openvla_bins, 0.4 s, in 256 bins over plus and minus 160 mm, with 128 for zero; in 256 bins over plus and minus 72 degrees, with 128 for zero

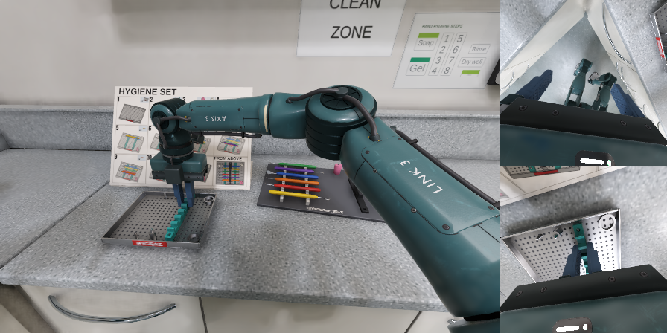R -157 84 497, -2 88 47, 100 4 -5, 13. L -321 115 153, 0 88 47, 80 -28 53, 110. Base. Head -19 28. Camera 1218, 0 -88 -47

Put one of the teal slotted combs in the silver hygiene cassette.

128 131 130 128 128 128 0 128 128 128 128 128 128 255 128 128 128 128 128
